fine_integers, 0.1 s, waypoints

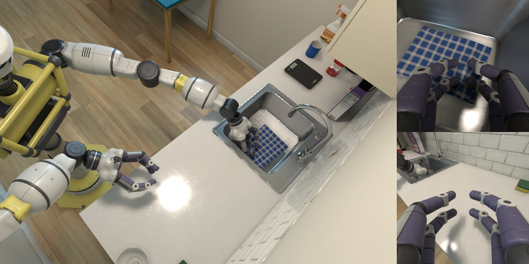R 736 -110 1028, 89 15 -42, 17 -99 0, 37, tips 29 -31 234, 29 31 234, -29 31 234, -29 -31 234. L 1197 309 782, 59 -16 -79, -26 -96 0, 23, tips 29 25 234, 29 -24 233, -29 -23 234, -29 24 233. Camera 961 -421 2160, -6 47 -88, 96 28 8
73564,-11027,102806,-25674,-2216,-16343,3667,2947,-3125,23446,2948,3102,23424,-2948,3135,23438,-2948,-3126,23431,119678,30860,78218,28725,-3874,9777,2332,2948,2540,23391,2948,-2352,23346,-2948,-2330,23352,-2948,2387,23331

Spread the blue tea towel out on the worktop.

73690,-11006,102753,-25698,-2175,-16309,3609,2947,-3121,23440,2948,3112,23419,-2948,3102,23428,-2948,-3091,23420,119692,30870,77954,28740,-3795,9883,2588,2948,2590,23443,2948,-2582,23417,-2948,-2726,23534,-2948,2720,23477
